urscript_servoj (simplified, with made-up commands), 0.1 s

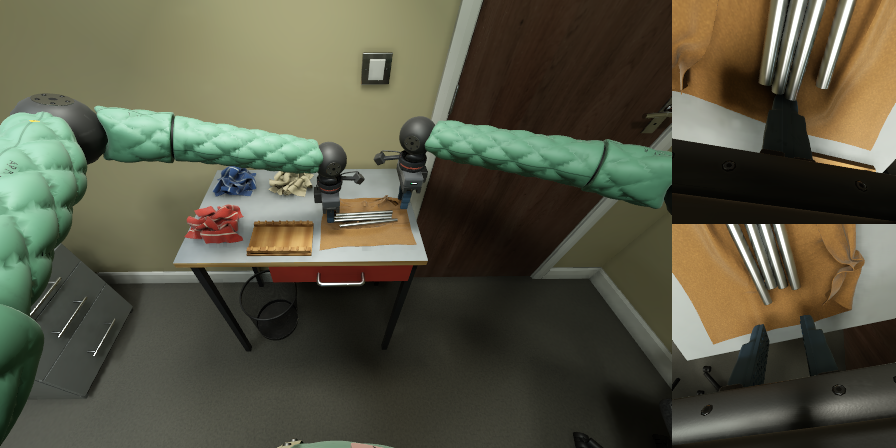R joints 80 46 -90 105 81 -85 -30, 759 -200 872, 0 0 -100, 100 0 0, 32. L joints 90 27 -109 101 85 -72 -12, 741 16 816, 0 0 -100, -100 -7 0, 0. Torso joints 658. Base. Head 0 46. Camera 146 -2 1417, 69 0 -72, 0 -100 0
right: servoj([1.3993, 0.8083, -1.5725, 1.8407, 1.4134, -1.4791, -0.5317])
right: rq_move(181)
left: servoj([1.5654, 0.4796, -1.8976, 1.7614, 1.4912, -1.2483, -0.2008])
left: rq_move(255)
set_torso([0.658])
set_base([0.000, 0.000, 0.0000])
set_head([-0.0005, 0.8004])

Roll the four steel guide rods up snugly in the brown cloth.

left: servoj([1.5750, 0.4812, -1.8876, 1.7683, 1.5000, -1.2605, -0.1987])
set_base([0.000, 0.000, 0.0002])
